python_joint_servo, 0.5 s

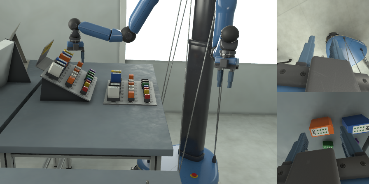R joints 45 21 85 0 -106 -100, 423 -556 79, 0 0 -100, 83 -56 0, 72. L joints 31 -6 131 0 -114 -25, 361 384 143, 17 10 -98, 12 -99 -8, 36. Torso joints 766. Base. Camera 1663 950 588, -73 -59 -34, -64 77 4
right.servo_j([0.781, 0.373, 1.480, -0.001, -1.848, -1.752])
right.gripper.move(0.072)
left.servo_j([0.543, -0.098, 2.281, 0.003, -1.982, -0.428])
left.gripper.move(0.036)
torso.move(0.766)
base.move(0.000, 0.000, 0.000)

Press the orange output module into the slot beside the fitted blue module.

right.servo_j([0.782, 0.358, 1.384, -0.002, -1.740, -1.757])
right.gripper.move(0.032)
base.move(0.000, 0.000, 0.001)
